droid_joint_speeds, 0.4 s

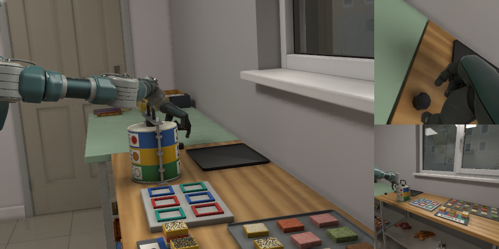R joints 78 20 -82 55 41 -83 86, 738 -165 894, 0 0 -100, 67 -74 0, 31, tips 15 15 124, 15 78 125, 6 44 74, -10 40 66, -21 39 60. Torso joints 680. Base. Camera -594 -1382 1272, 74 65 -18, 65 -76 -7

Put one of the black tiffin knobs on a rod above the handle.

[-0.01, -0.01, 0.00, -0.01, 0.00, 0.01, 0.00, 0.68, 0.000, 0.000, 0.000, 0.000, 0.000, 0.000, 0.000, 0.000, 0.000, 0.000, 0.000, 0.000, 0.000, 0.000, 0.000, 0.000, 0.000, 0.000, 0.000]
